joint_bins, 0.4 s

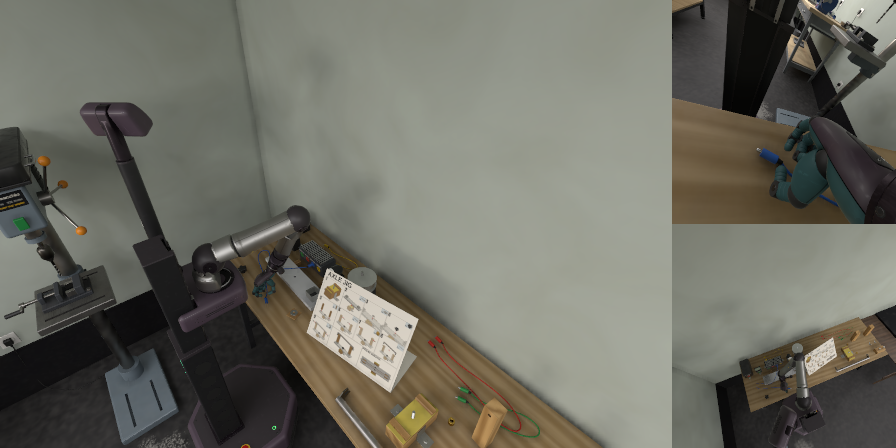R joints 18 76 36 110 143 -48 66, 272 86 18, -6 -17 -98, -94 34 0, 13, tips 18 27 106, 17 67 108, 6 44 74, -10 40 66, -22 39 60. Torso joints 806. Base. Camera -150 -1053 1229, 49 66 -57, 79 -62 -3

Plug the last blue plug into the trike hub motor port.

131 136 122 126 123 135 125 36 128 128 128 128 128 128 128 128 128 128 128 128 128 128 128 128 128 128 128
